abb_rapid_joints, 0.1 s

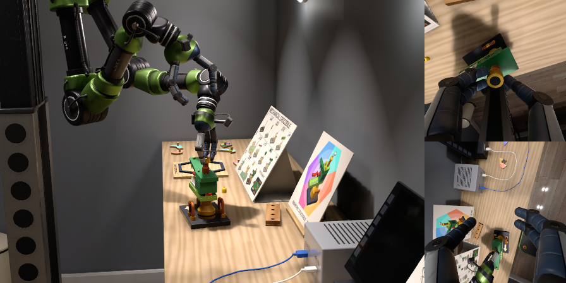R joints 46 1 140 37 -92 133, 423 -465 444, 33 -23 -92, -93 -26 -27, 65, tips 0 -42 145, 12 41 147, -12 41 146. L joints -42 27 68 38 -84 105, 460 -206 209, 0 1 -100, -44 -90 -1, 25, tips 0 23 145, 12 -20 146, -12 -19 146. Torso joints 817. Base. Camera 327 -1887 650, 9 97 -23, 100 -9 -1
T_ROB_R: MoveAbsJ [46.1,1.5,140.1,37.4,-92.4,132.9], vmax, fine, tool0;
T_ROB_R: g_MoveTo 65.4;
T_ROB_R: Set_thumb [0.0,-41.8,145.2];
T_ROB_R: Set_index [11.5,40.9,146.5];
T_ROB_R: Set_middle [-11.5,40.6,146.4];
T_ROB_L: MoveAbsJ [-41.6,26.8,68.2,38.1,-84.1,105.4], vmax, fine, tool0;
T_ROB_L: g_MoveTo 25.2;
T_ROB_L: Set_thumb [0.0,22.6,145.0];
T_ROB_L: Set_index [11.5,-20.2,146.2];
T_ROB_L: Set_middle [-11.5,-19.4,145.9];
Set_torso [817.5];
Set_base [0.0,0.0,0.0];

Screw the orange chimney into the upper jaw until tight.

T_ROB_R: MoveAbsJ [46.1,1.5,140.0,37.3,-92.3,132.9], vmax, fine, tool0;
T_ROB_R: g_MoveTo 65.6;
T_ROB_R: Set_thumb [0.0,-42.1,145.2];
T_ROB_R: Set_index [11.5,41.7,146.5];
T_ROB_R: Set_middle [-11.5,41.1,146.4];
T_ROB_L: MoveAbsJ [-43.9,20.6,77.5,26.4,-67.4,136.8], vmax, fine, tool0;
T_ROB_L: g_MoveTo 24.0;
T_ROB_L: Set_thumb [0.0,21.4,144.7];
T_ROB_L: Set_index [11.5,-20.0,146.1];
T_ROB_L: Set_middle [-11.5,-18.3,145.7];
Set_base [0.0,0.2,0.0];
